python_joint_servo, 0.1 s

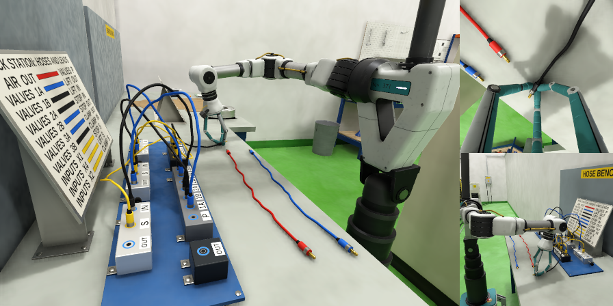R joints 115 79 -117 95 -89 101 -96, 398 -487 12, -29 -10 -95, 34 -94 -1, 6, tips 0 -14 199, 5 4 196, -5 6 197. Torso joints 281. Base. Camera 682 523 354, -29 -89 -35, -96 29 6
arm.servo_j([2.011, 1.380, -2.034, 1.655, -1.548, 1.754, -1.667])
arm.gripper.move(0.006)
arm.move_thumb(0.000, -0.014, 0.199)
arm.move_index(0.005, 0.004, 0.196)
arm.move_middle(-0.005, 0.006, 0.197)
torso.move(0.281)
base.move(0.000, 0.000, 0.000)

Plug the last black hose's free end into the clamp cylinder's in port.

arm.servo_j([1.989, 1.195, -2.123, 1.505, -1.496, 1.870, -1.660])
arm.gripper.move(0.000)
arm.move_thumb(0.000, 0.002, 0.193)
arm.move_index(-0.007, -0.003, 0.190)
arm.move_middle(0.007, -0.004, 0.191)
torso.move(0.278)
